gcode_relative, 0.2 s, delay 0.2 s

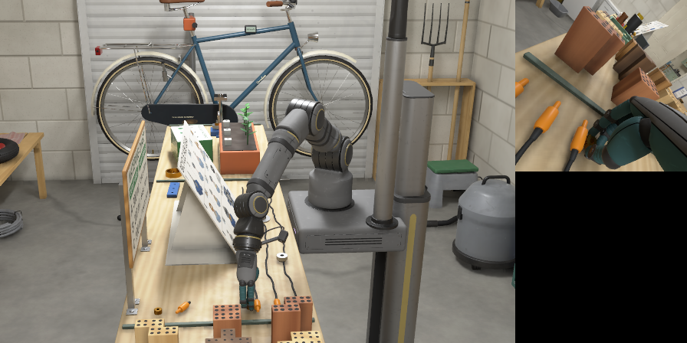R 331 521 16, 0 0 -100, 23 97 0, 6, tips 11 27 105, 20 48 106, 5 43 104. Base. Camera 391 1716 766, -6 -94 -34, -100 6 0

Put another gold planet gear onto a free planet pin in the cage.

G91 G1 X-7.3 Y-14.2 Z16.0 A0.0 B0.0 C0.0 S0.0
